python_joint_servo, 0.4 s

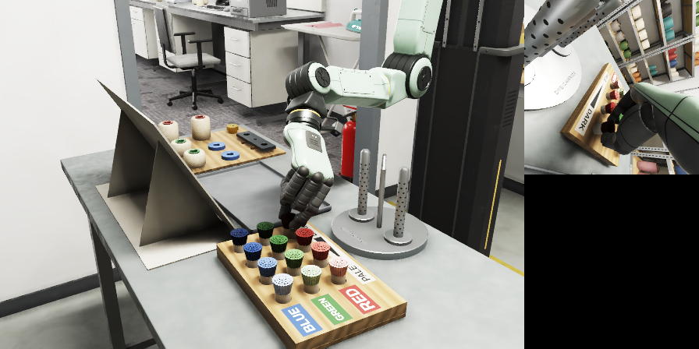R joints -5 6 97 28 -66 -80, 624 133 70, 46 -12 -88, 30 95 2, 12, tips 20 33 148, 21 75 150, 8 54 75, -13 52 68. Torso joints 774. Camera 1148 751 504, -55 -74 -40, -79 61 -2
arm.servo_j([-0.090, 0.104, 1.696, 0.489, -1.146, -1.391])
arm.gripper.move(0.012)
arm.move_thumb(0.020, 0.033, 0.148)
arm.move_index(0.021, 0.075, 0.150)
arm.move_middle(0.008, 0.054, 0.075)
arm.move_ring(-0.013, 0.052, 0.068)
torso.move(0.774)

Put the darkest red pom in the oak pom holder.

arm.servo_j([-0.090, 0.101, 1.673, 0.494, -1.123, -1.403])
arm.gripper.move(0.000)
arm.move_thumb(0.021, 0.045, 0.146)
arm.move_index(0.023, 0.063, 0.147)
arm.move_ring(-0.013, 0.051, 0.068)
